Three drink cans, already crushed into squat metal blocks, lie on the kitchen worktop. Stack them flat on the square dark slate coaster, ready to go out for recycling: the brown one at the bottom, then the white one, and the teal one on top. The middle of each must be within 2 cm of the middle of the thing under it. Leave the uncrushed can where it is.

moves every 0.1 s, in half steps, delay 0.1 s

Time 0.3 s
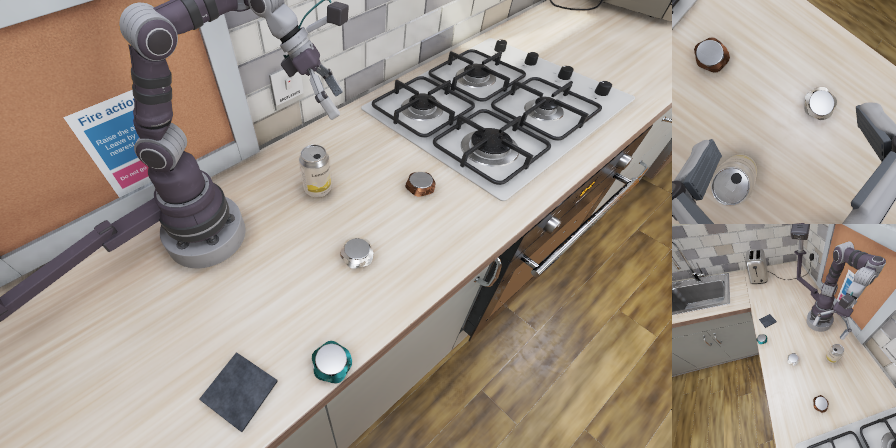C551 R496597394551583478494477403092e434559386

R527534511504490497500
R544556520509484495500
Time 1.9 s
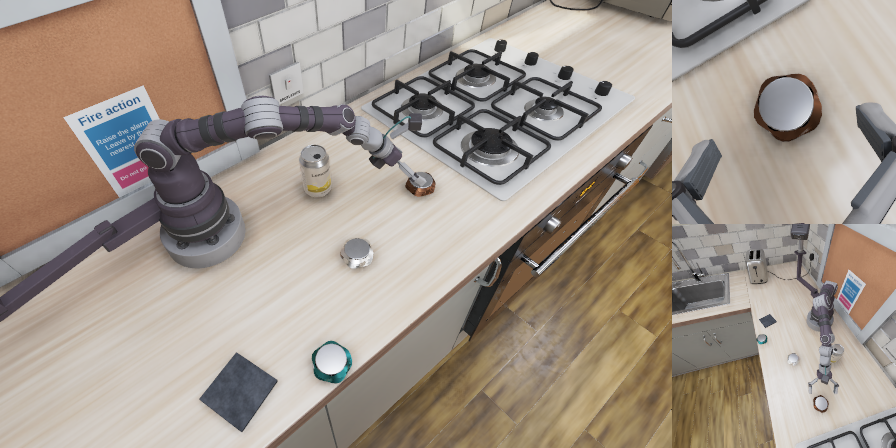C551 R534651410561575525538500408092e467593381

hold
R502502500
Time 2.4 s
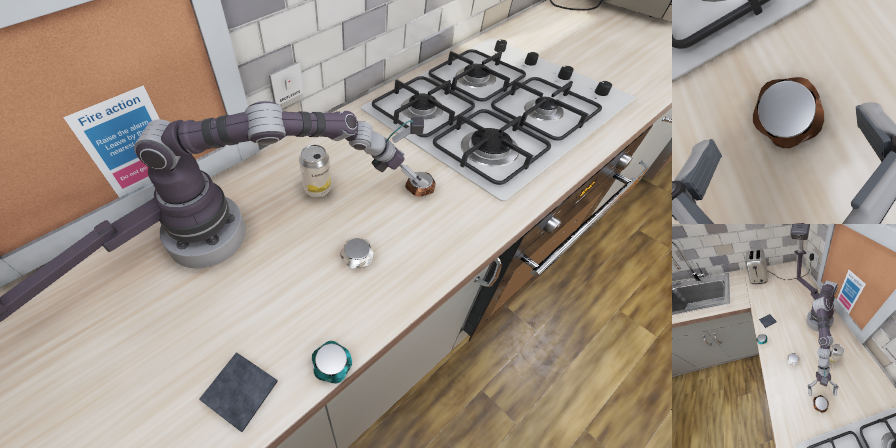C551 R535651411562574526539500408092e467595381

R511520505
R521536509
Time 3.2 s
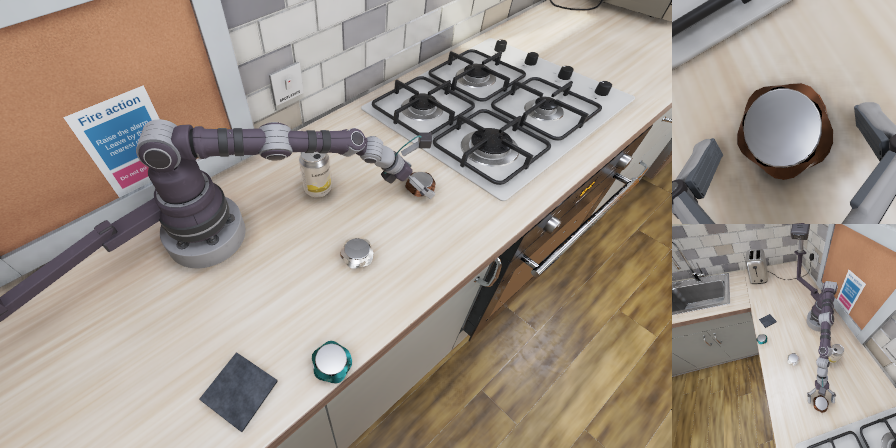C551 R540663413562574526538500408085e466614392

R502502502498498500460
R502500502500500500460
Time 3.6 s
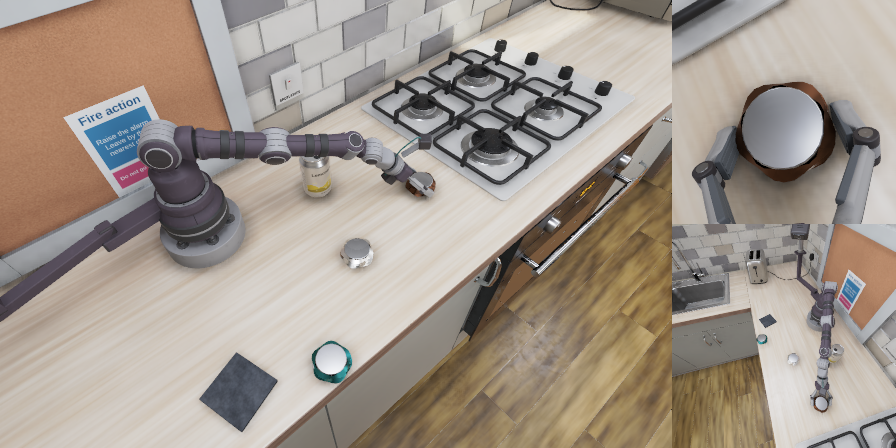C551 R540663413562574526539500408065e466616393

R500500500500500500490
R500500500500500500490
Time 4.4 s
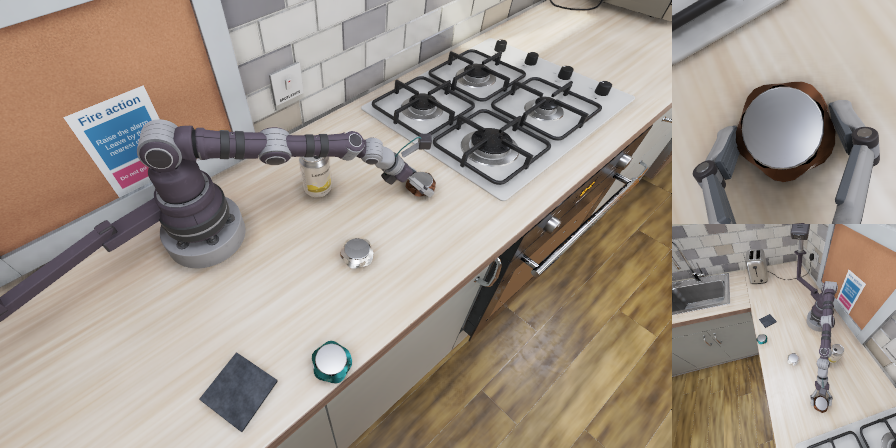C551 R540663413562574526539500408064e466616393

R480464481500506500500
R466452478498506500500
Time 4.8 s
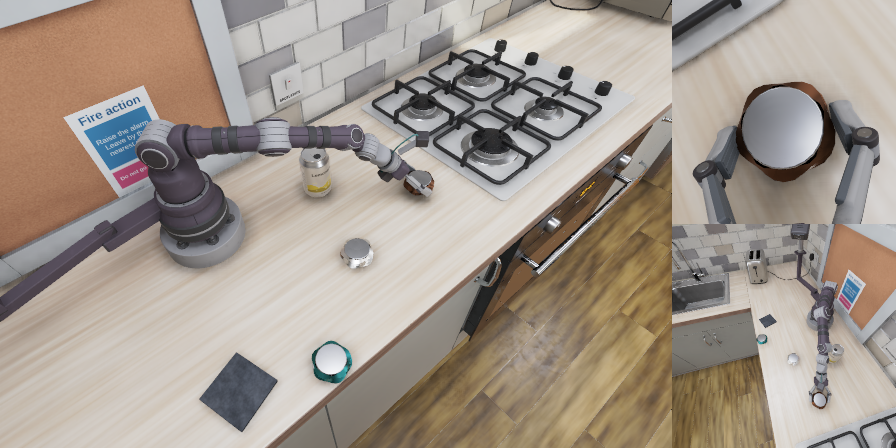C551 R537658409563574523534500406064e468604385

R426462416500520500500
R417470403500522502500
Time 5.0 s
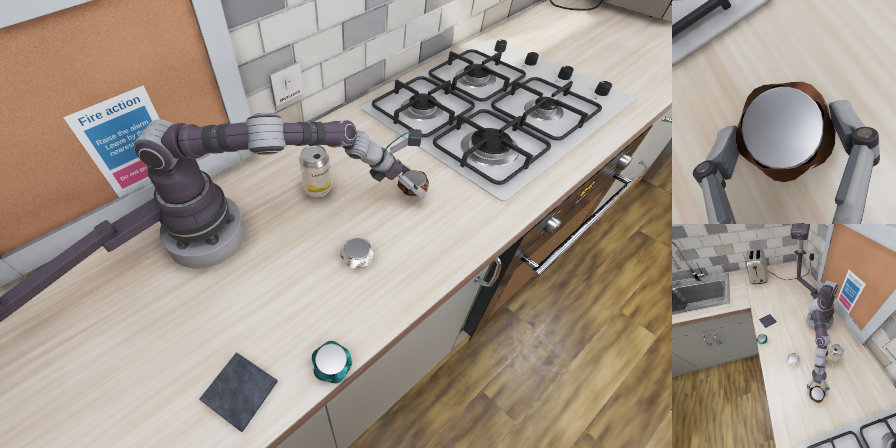C551 R531653402565574519528500404064e466593373

R414478397500522502500
R414486395500524502500
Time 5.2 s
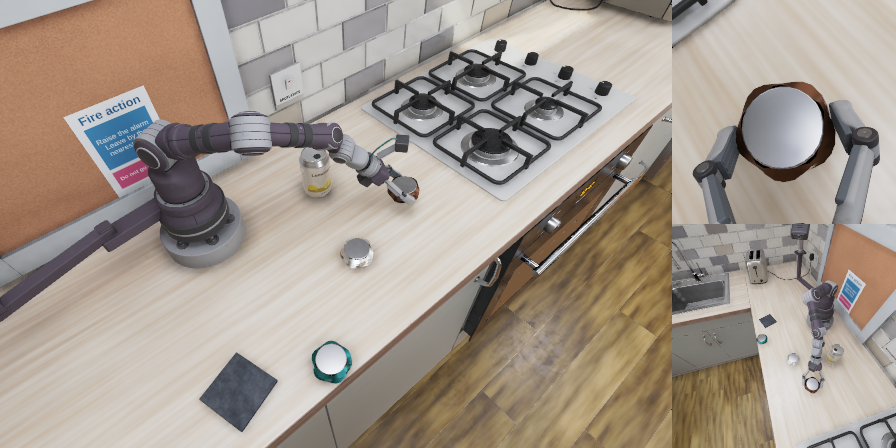C551 R524650393566574515522500402064e461588366

R414492393500526502500
R414496393500526502500
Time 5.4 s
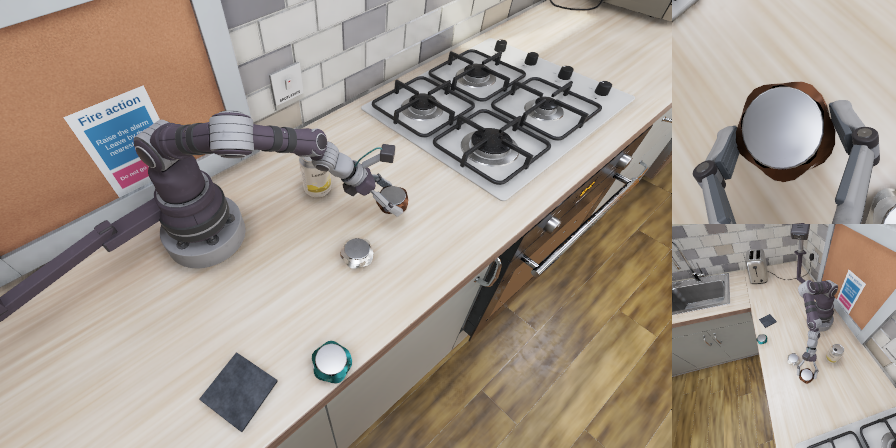C551 R517649385567574510515499401064e456583360

R412498393502528502500
R412498393502528502500
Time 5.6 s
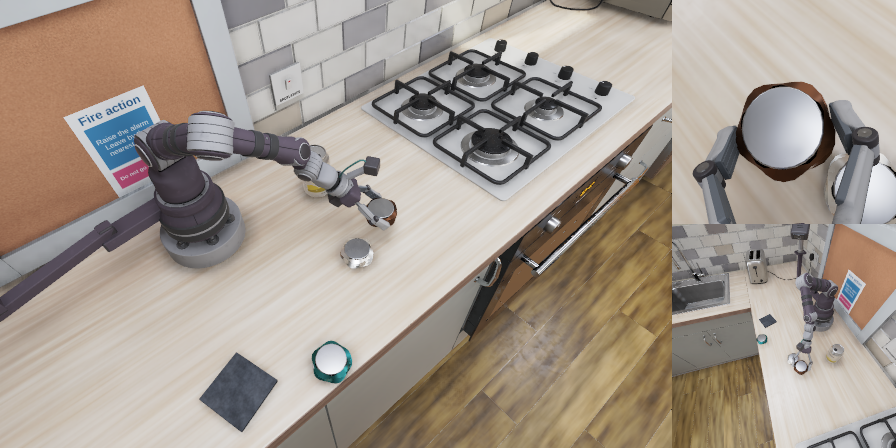C551 R510649376567574505508499400064e450580356

R412500393502530502500
R414502395502530502500
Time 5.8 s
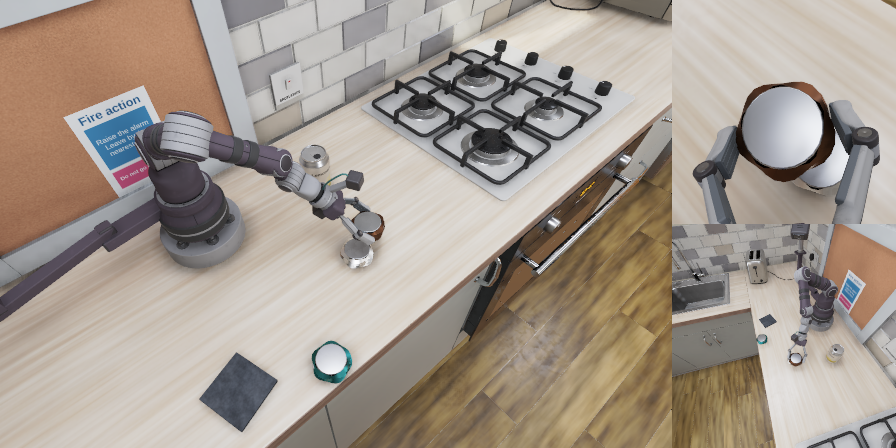C551 R505648369568574501502499400064e447579354

R414504395502532502500
R414504393502532502500
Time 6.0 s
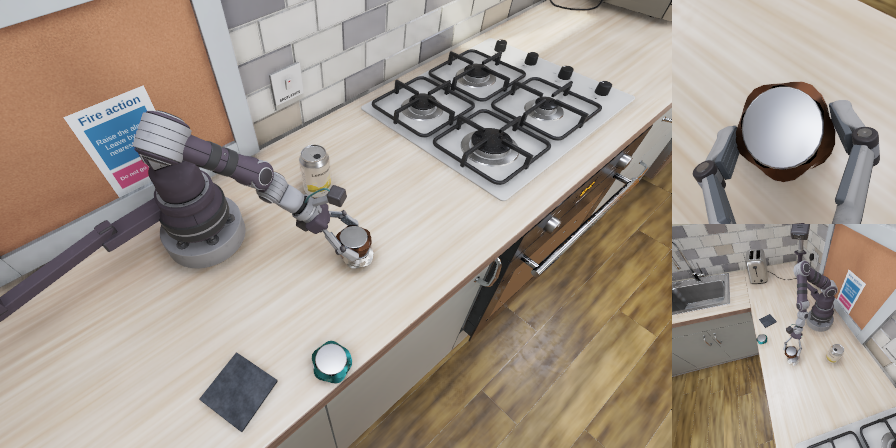C551 R496648358567574494492500400064e438576350

R414506393500532502500
R412508393500532500500
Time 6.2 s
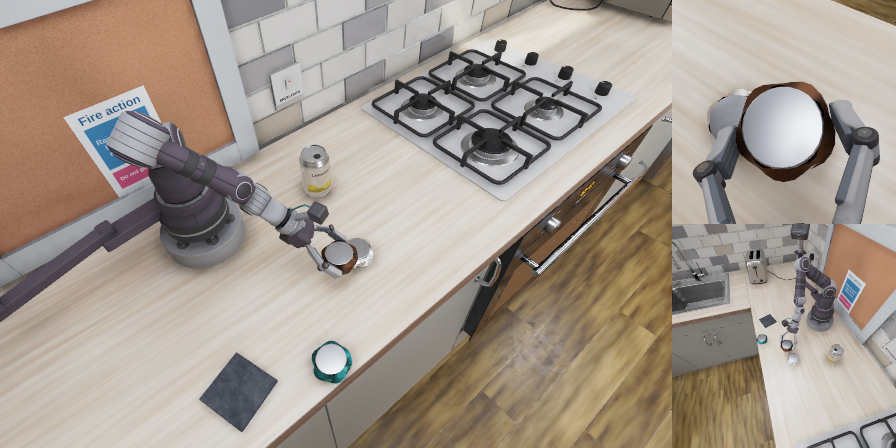C551 R489649349566574488483500401064e431574348

R414508395500534500500
R414508395500534500500
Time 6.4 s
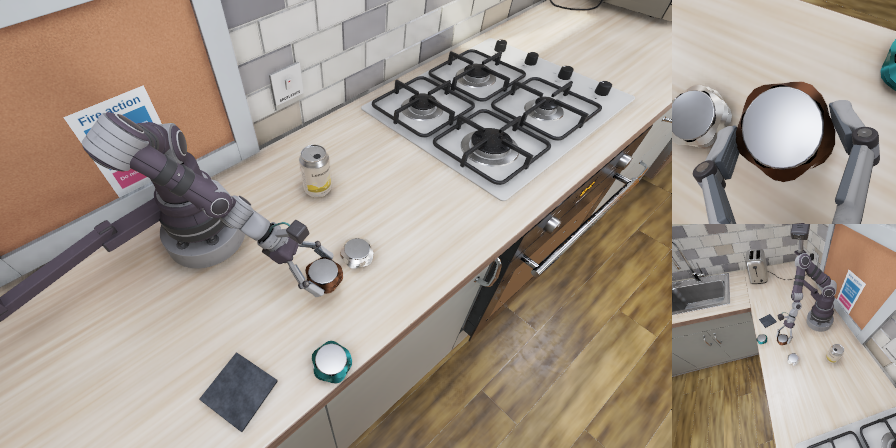C551 R482649341565574482474500404064e425574347

R414508395500534500500
R414510395500534500500
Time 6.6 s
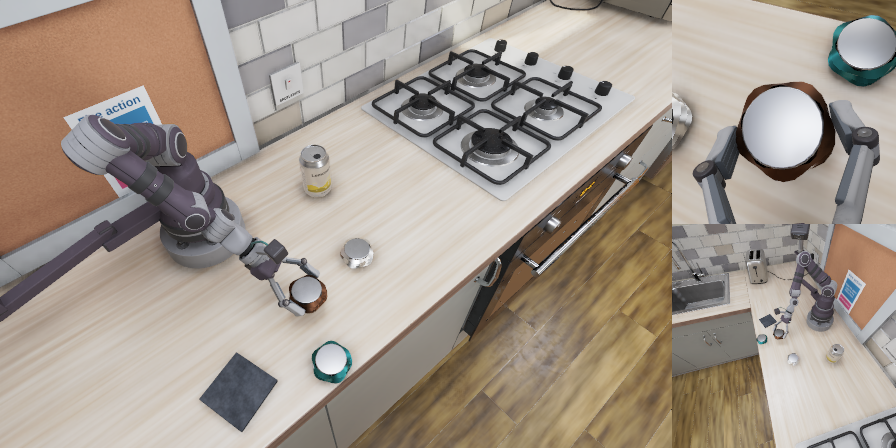C551 R475650332563574476465500406064e420574346

R416510397500532500500
R425510408500530500500e470508496
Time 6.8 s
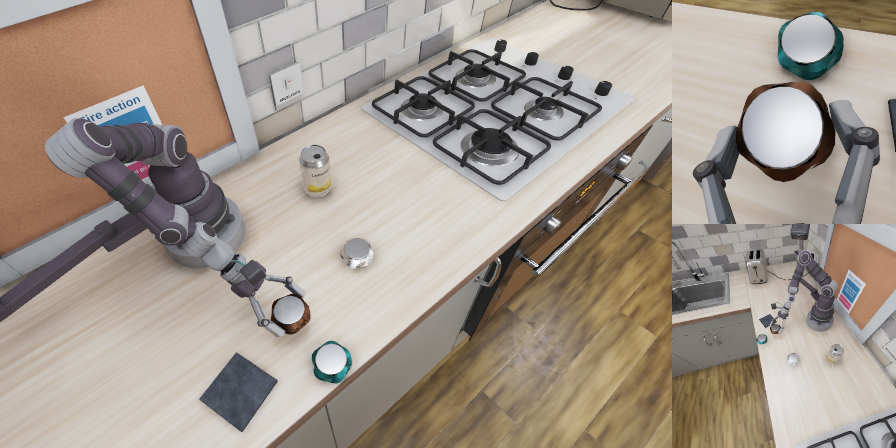C551 R469651325561574472458500409064e417575346

R437508422500524502500e486506498
R452506444500518502500e498502498
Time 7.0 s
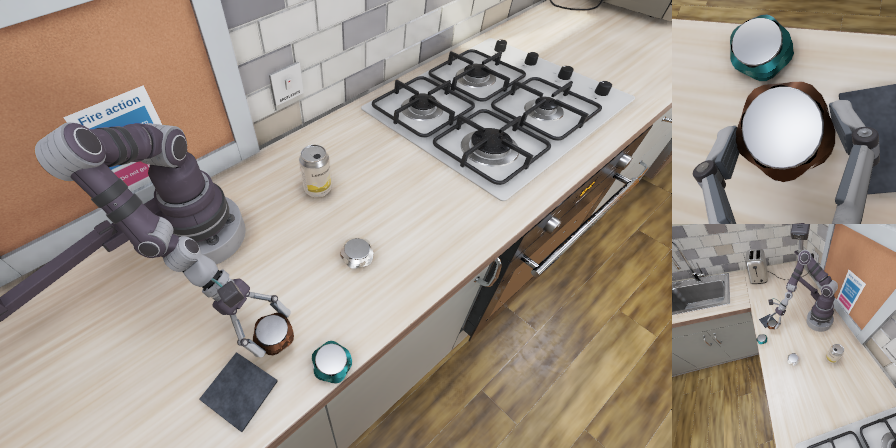C551 R462652316558574466449500414064e414576346

R468504464500512500500e500502498
R484502482
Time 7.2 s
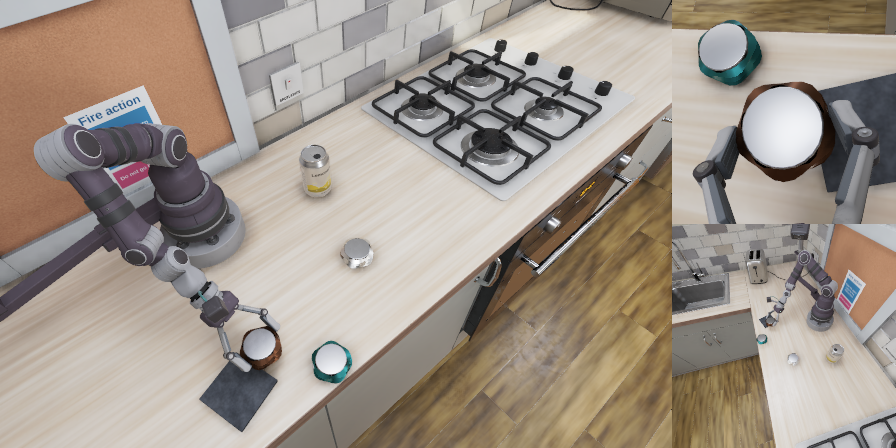C551 R459652313556574464446500416064e414576346

hold
hold
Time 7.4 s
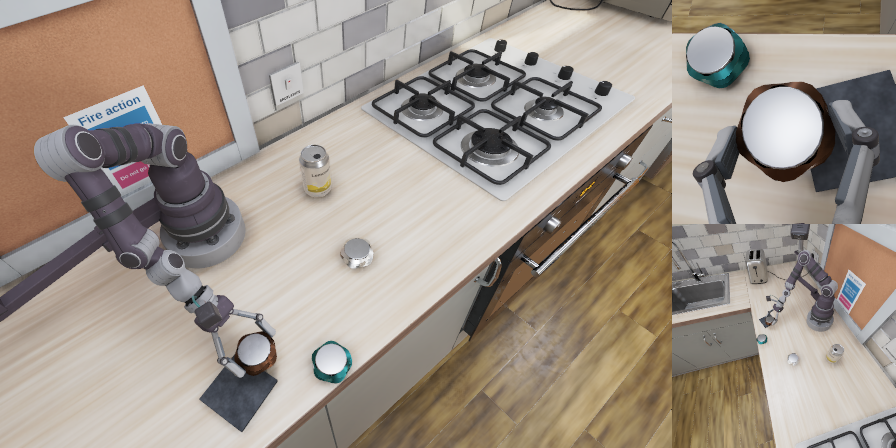C551 R458652312556574463445500417064e414576345

hold
R493502489500504502500
R484506480500506502500
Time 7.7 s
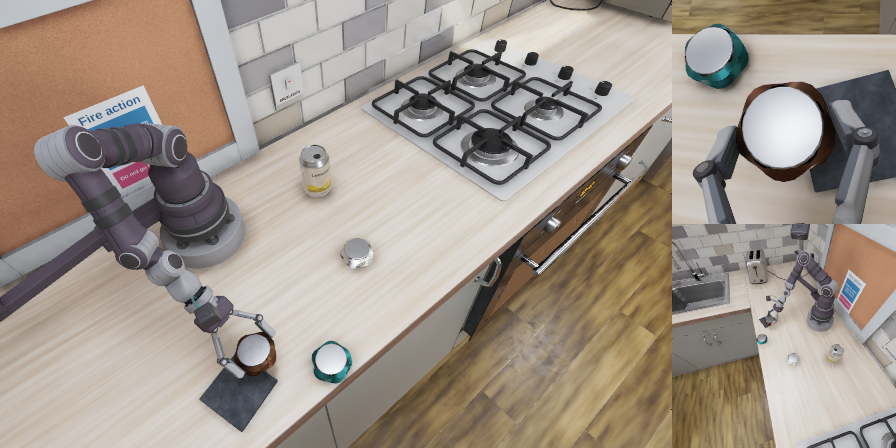C551 R458652312556574463445500417064e414576345

R472514464500512500500e499514490
R465522457498514500500e498522486
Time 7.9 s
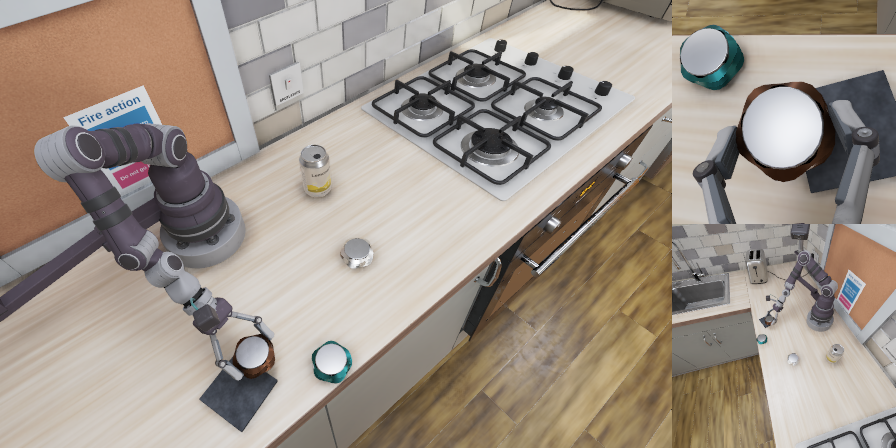C551 R457653310555575462443500418064e413577345

R465530457498514500500
R470536464498512500500
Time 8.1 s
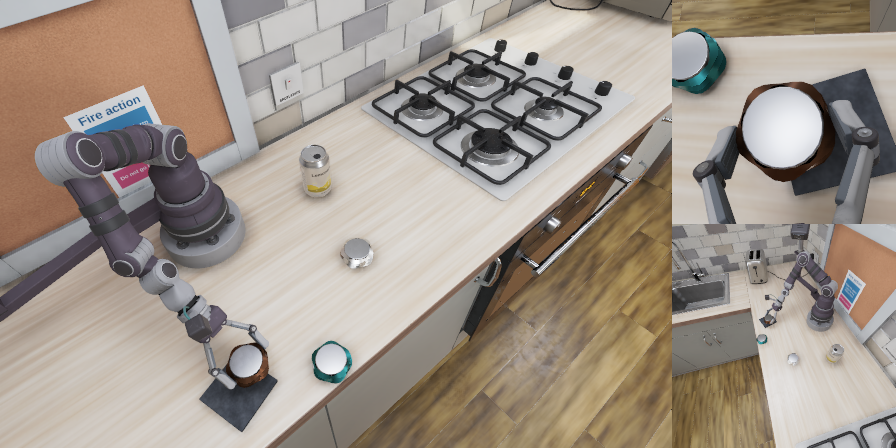C551 R454655306553574460440500420064e413579343

R479536475500508500500
R486534484
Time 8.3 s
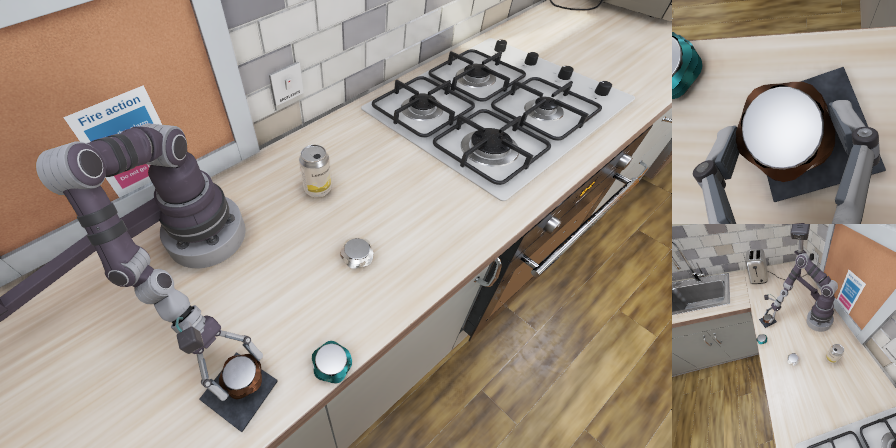C551 R451658303552574458437500422064e412582342

R493526493
R497518496500502500528
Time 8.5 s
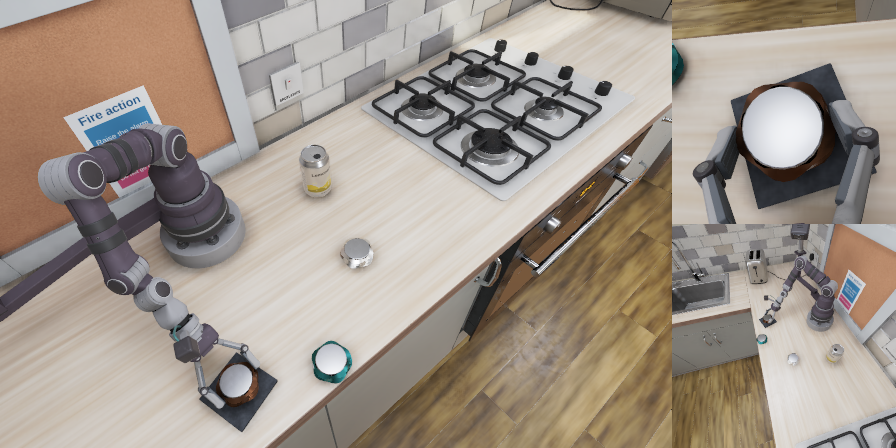C551 R450660302552574457436500423064e412585341

hold
R500504500
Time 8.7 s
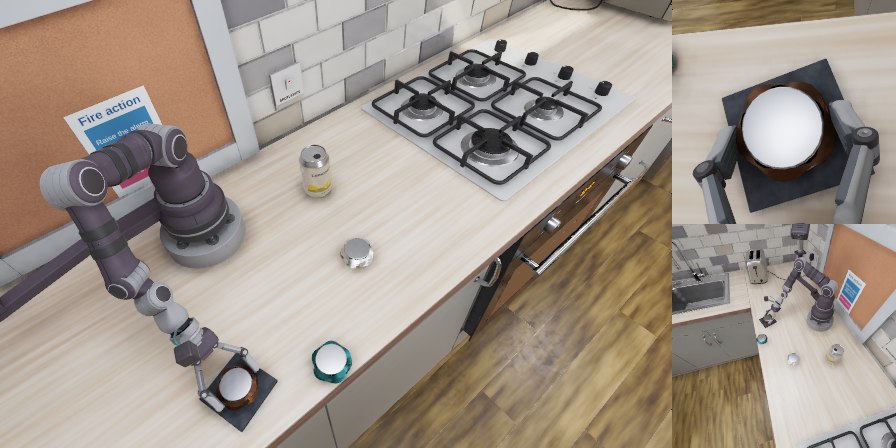C551 R450662301551574457436500423067e412586340

hold
hold
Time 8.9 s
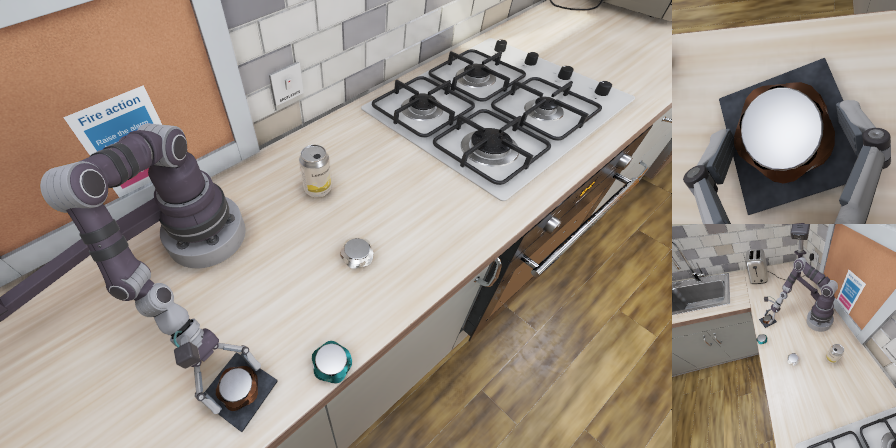C551 R450662301551574457436500423080e412586340

hold
hold
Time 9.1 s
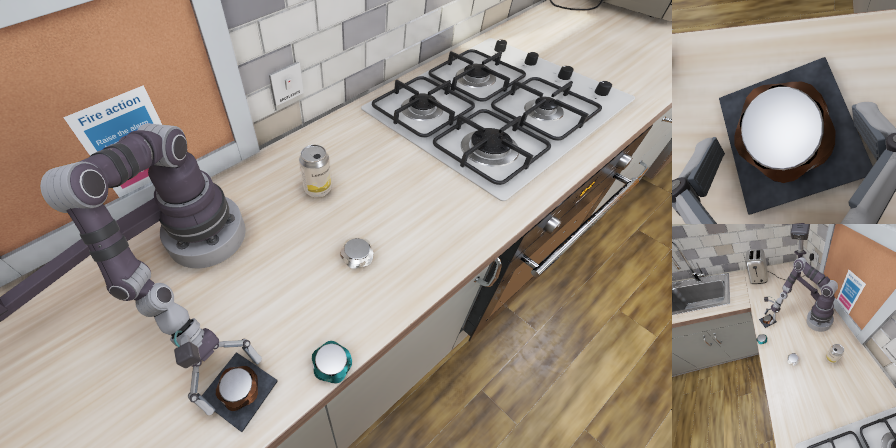C551 R450662302551574457436500423092e412586340

hold
R500490502
R499476508500496502500
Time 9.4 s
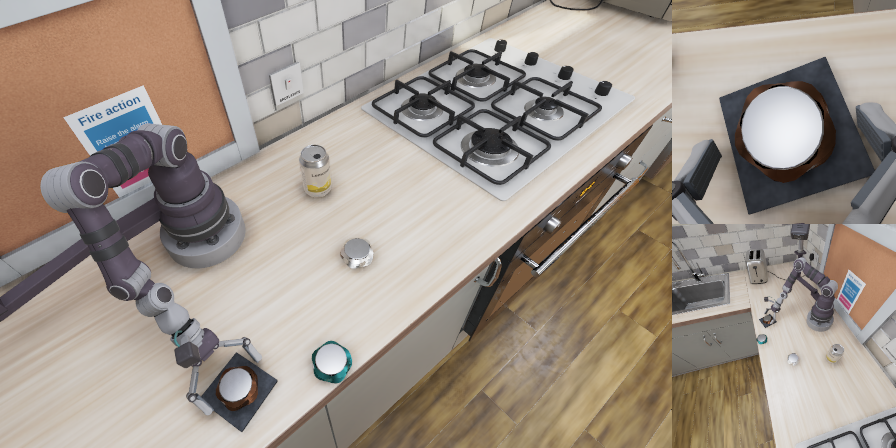C551 R450662302551574457436500423092e412585340

R507456523502492502500
R521442541502486502500
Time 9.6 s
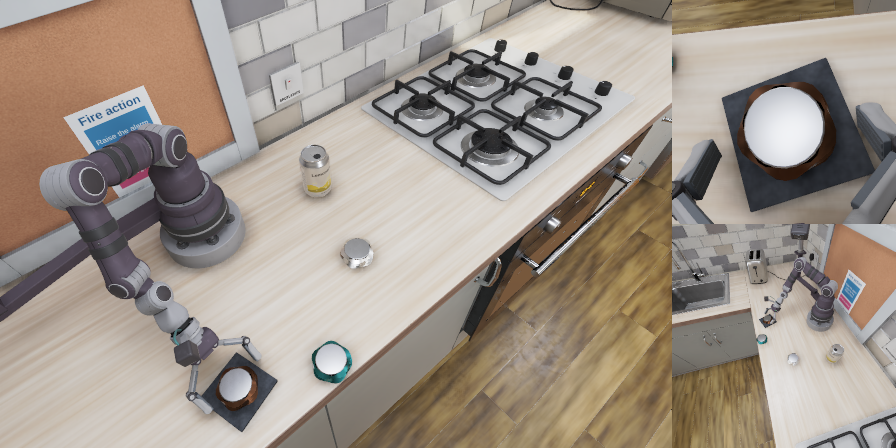C551 R450660302551574457437499423092e412582342

R541442561504480502500
R558450582503474504500
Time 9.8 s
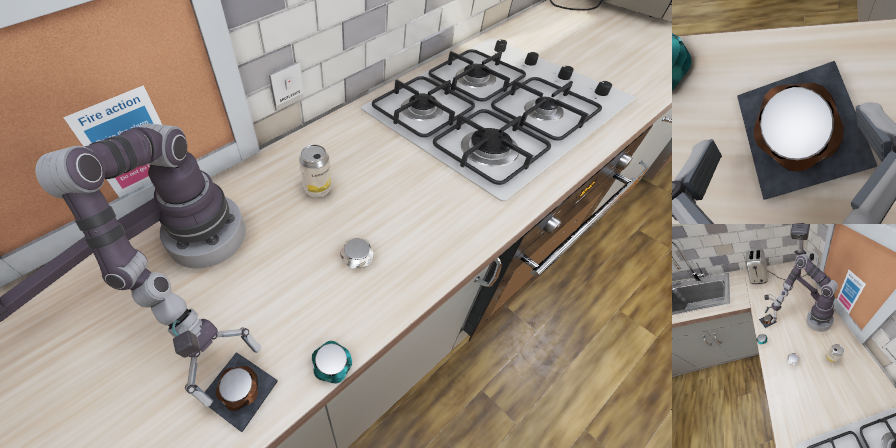C551 R451656305552575459438500421092e412580343

R571462593503472504500
R576472600503470504500
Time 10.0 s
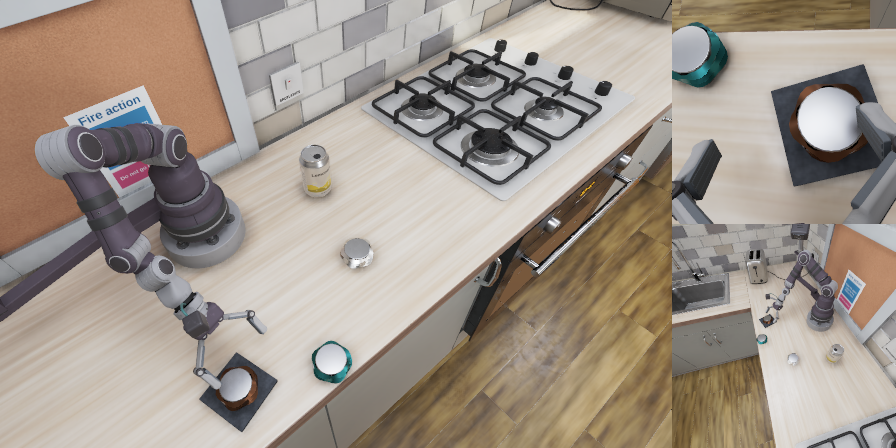C551 R455652311554576463444500417092e415575346

R578482604503468504500
R578490606503466506500
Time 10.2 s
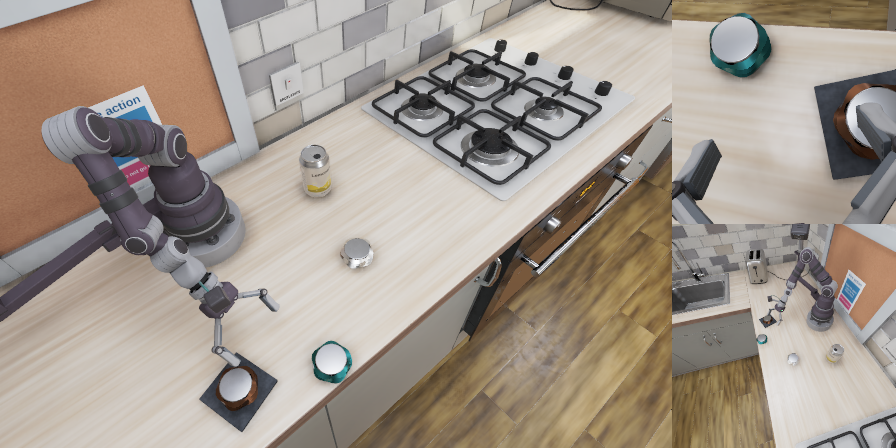C551 R463648321556577470453500412092e420570350

R578496606503466506500
R578500606503466506500
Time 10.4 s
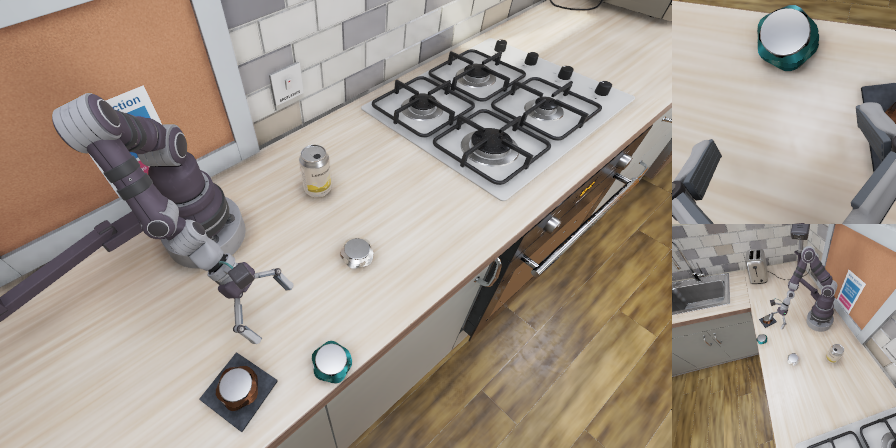C551 R470648330557578476461499408092e424568352

R578504606503466504500
R578508606501464504500
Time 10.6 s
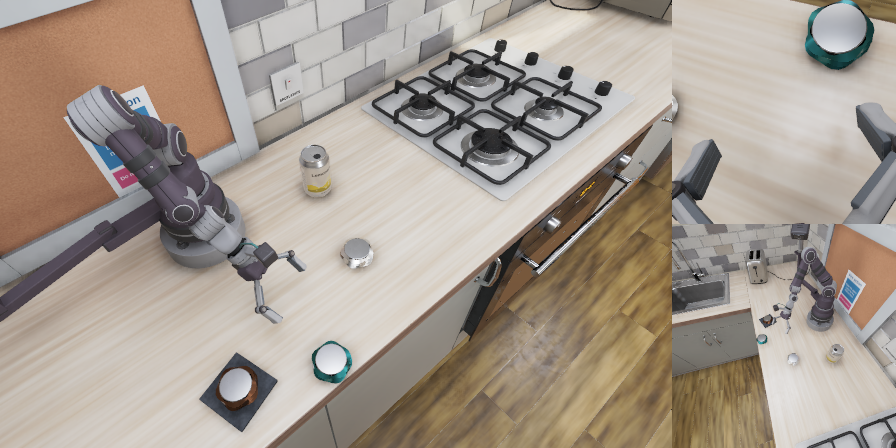C551 R476648338558580482470499404092e428568354

R575512608501464504500
R574514606501464506500
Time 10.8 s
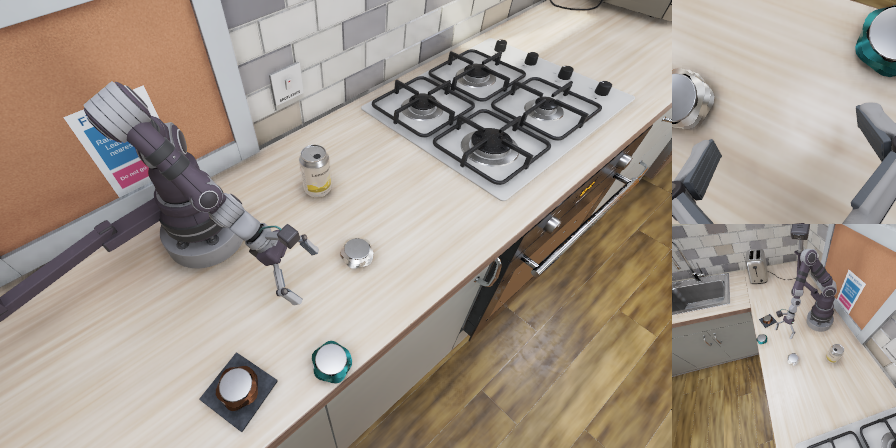C551 R483649347558580488480499402092e434569355

R567514595501468506500
R556512581501474504500
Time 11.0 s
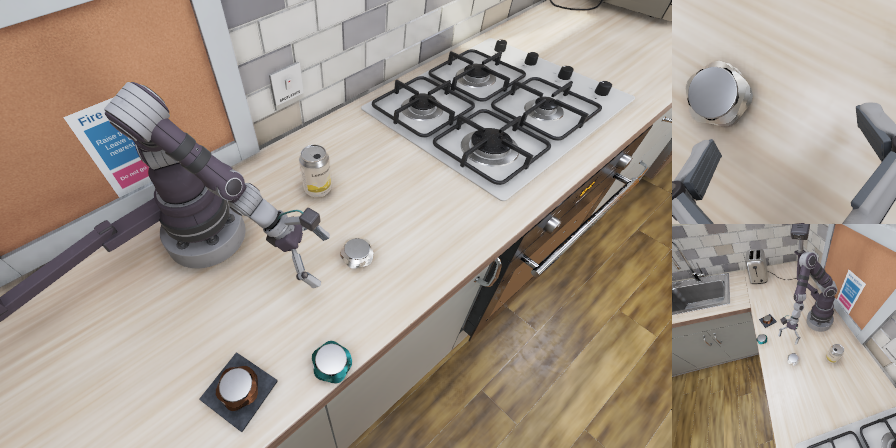C551 R487649354558581492488499401092e436570355

R543510562501480504500
R529506544502486502500
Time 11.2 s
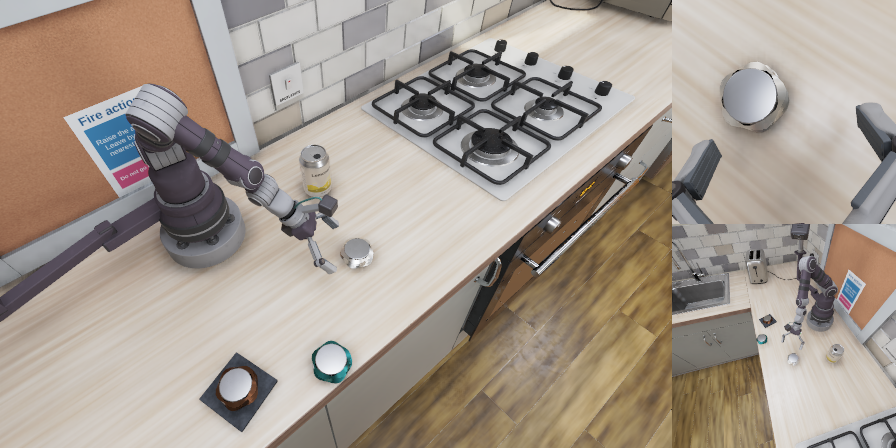C551 R493651362557582498498499400092e443572357

R515504524
hold
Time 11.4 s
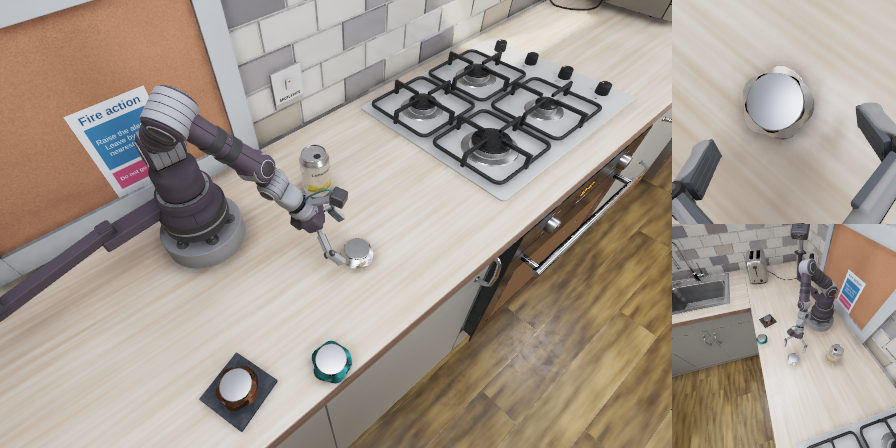C551 R495651365556583500501500400092e444572357

hold
hold
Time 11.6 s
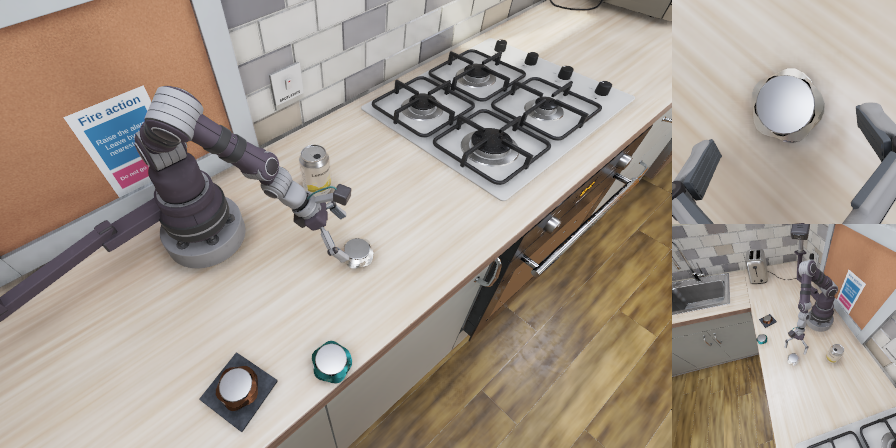C551 R496652366556583501502500400092e445573358

R506508499
R512520499
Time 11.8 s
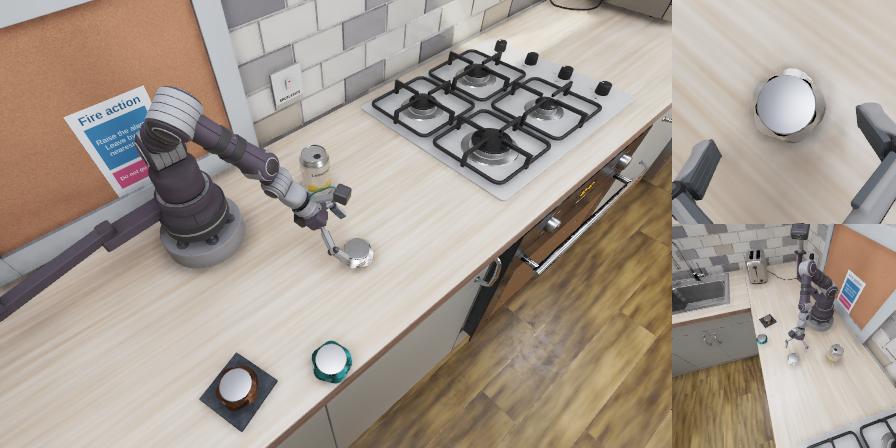C551 R496652366556583501502500400092e445573357

R520536498
R526548501
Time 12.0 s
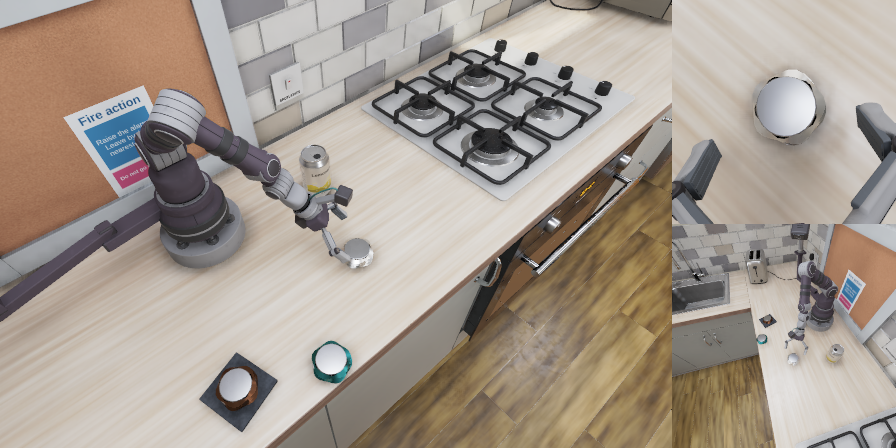C551 R497653366556583501502500400092e447575357

R524550501
R518546500500500500460
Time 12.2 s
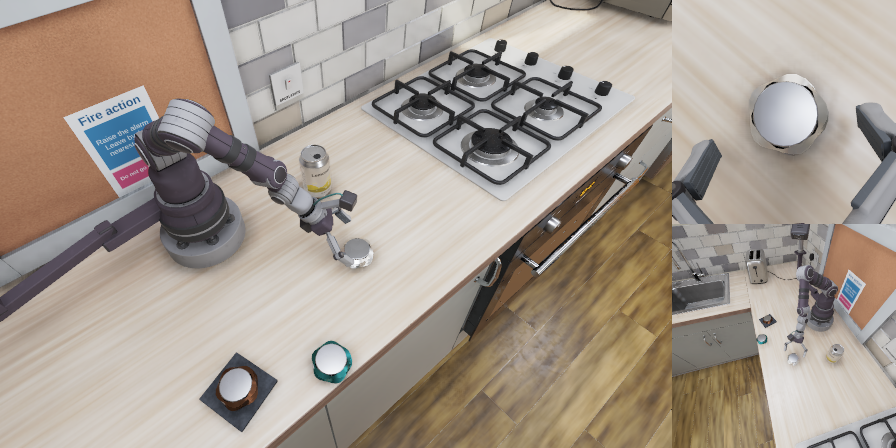C551 R500658366556583501502500400092e450579356

R512534499500500500460
R508522501500500500460
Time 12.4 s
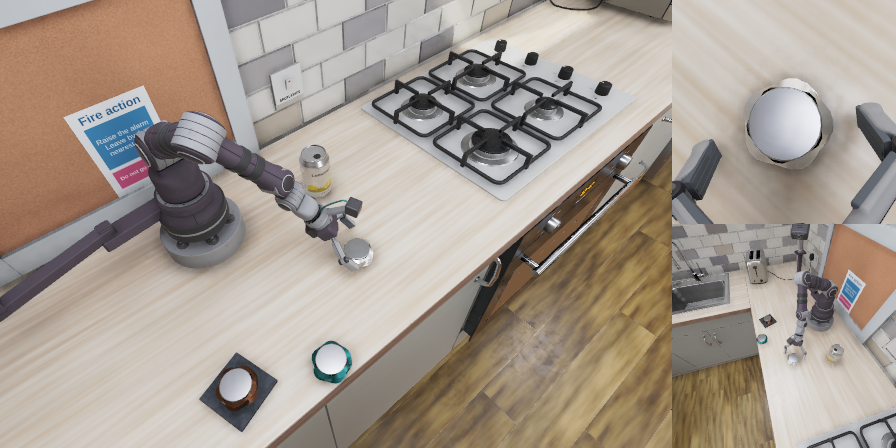C551 R501661366556583501502500400092e452583355

R504512500500500500460
R502504500500500500460
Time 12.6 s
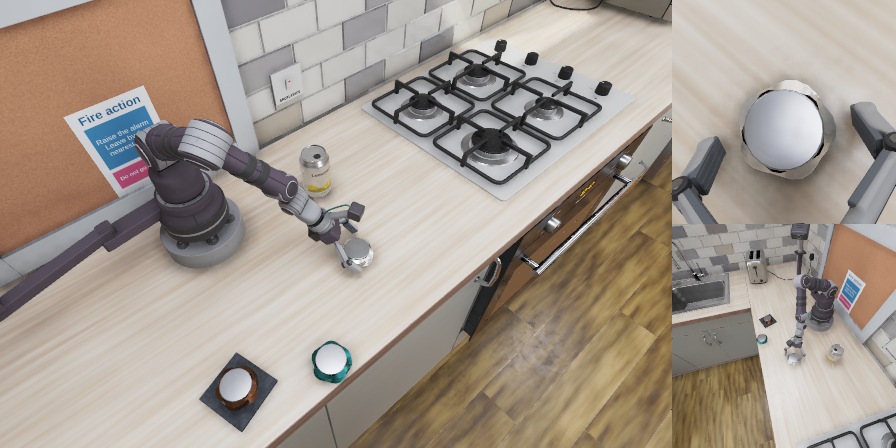C551 R502663366556583501502500400080e452584355

R500502500500500500460
R500500500500500500460
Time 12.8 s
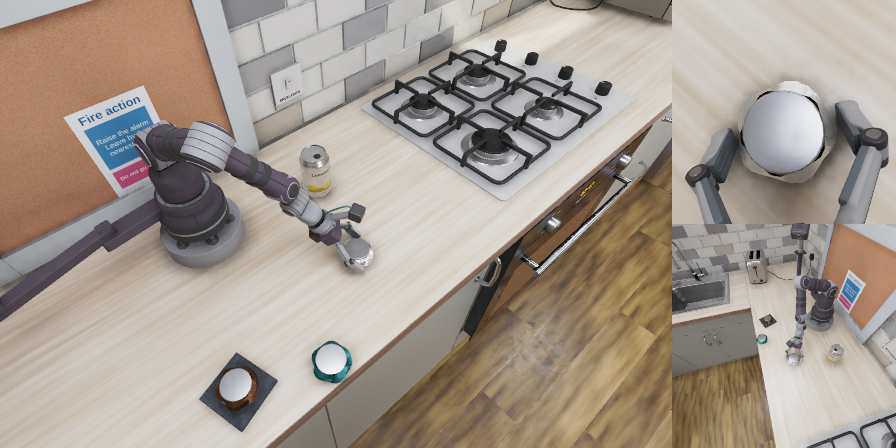C551 R502663366556583501502500400066e452584355

R500500500500500500490
R500500500500500500490
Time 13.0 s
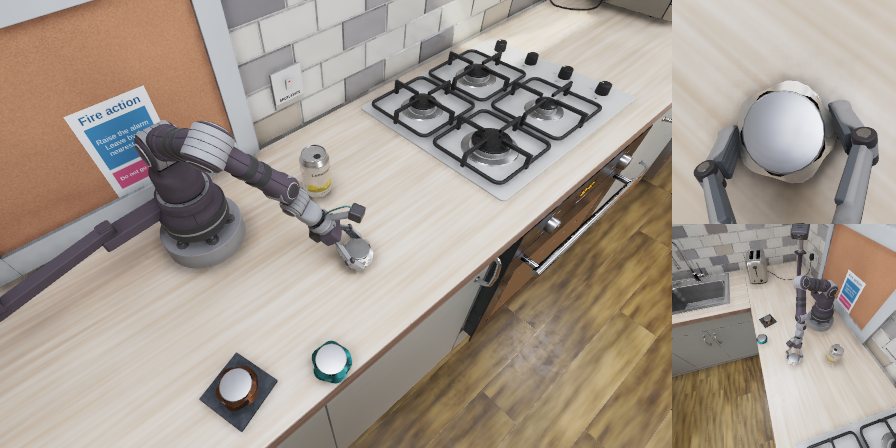C551 R502663366556583501502500400063e452584355

R500500500500500500490
hold
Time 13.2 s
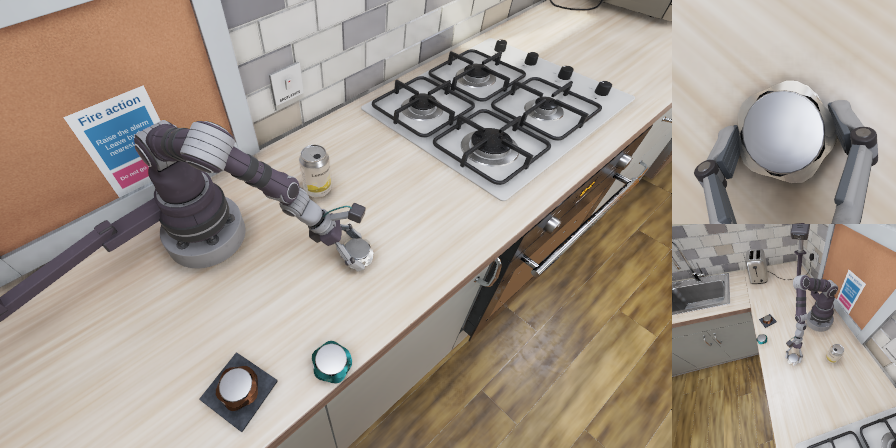C551 R502663366556583501502500400063e452584355

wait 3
R498490498500502500500
R497476496500504500500
R486454482500508500500
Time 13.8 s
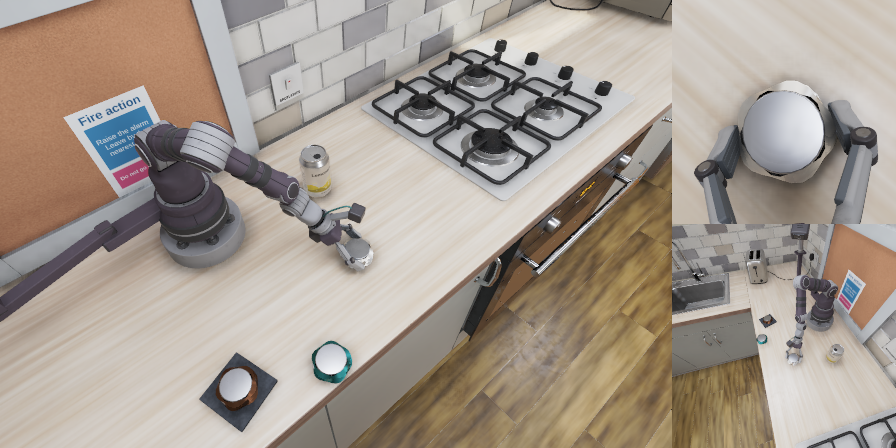C551 R502663366556583501502500400063e452583355

R472436462500514500500
R453434440500520500500
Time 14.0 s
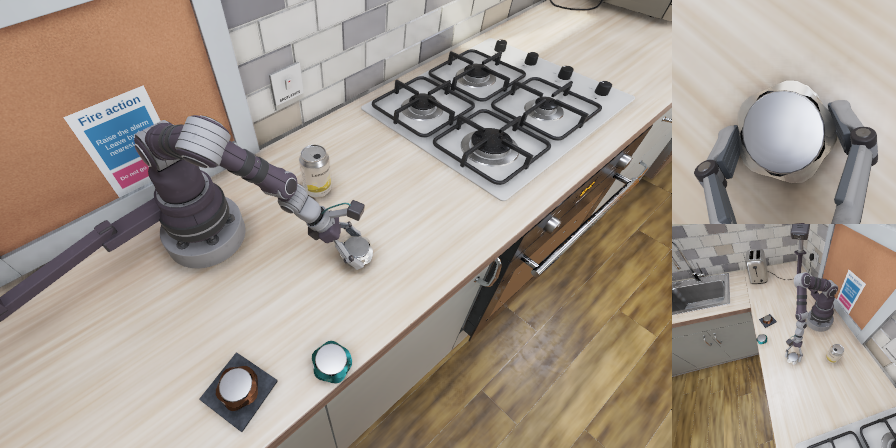C551 R501660365556583500500500400063e451581355

R437440420500526500500
R427454406500528500500
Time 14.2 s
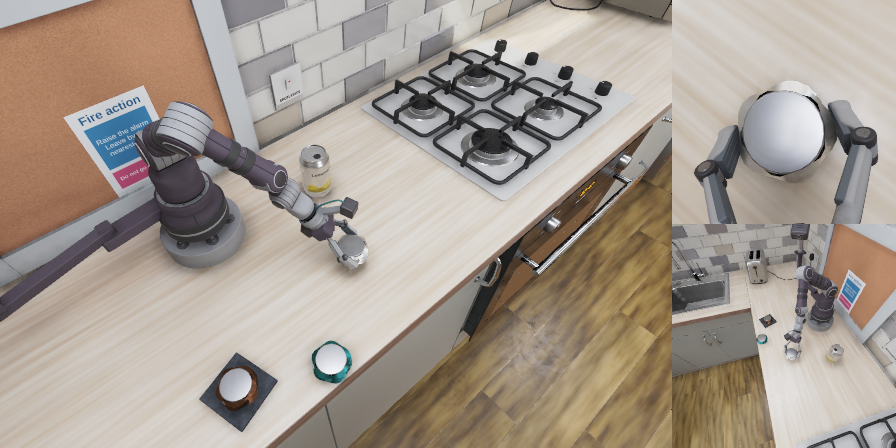C551 R497653360556583497494500400063e443573355

R422464400498530500500
R418474397498532500500
